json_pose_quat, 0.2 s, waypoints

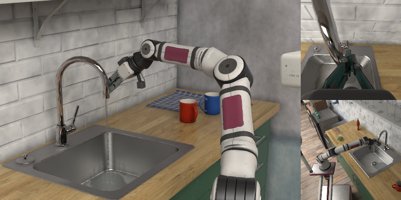R 349 -753 1155, 42 -66 -63, -84 -54 0, 0. Camera 973 837 1577, -43 -86 -27, -89 45 0
{"arm": {"position": [0.349, -0.753, 1.155], "rotation": [0.209, 0.791, -0.434, 0.377], "gripper": 0.000}}

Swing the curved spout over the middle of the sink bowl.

{"arm": {"position": [0.390, -0.718, 1.156], "rotation": [0.193, 0.807, -0.428, 0.359]}}
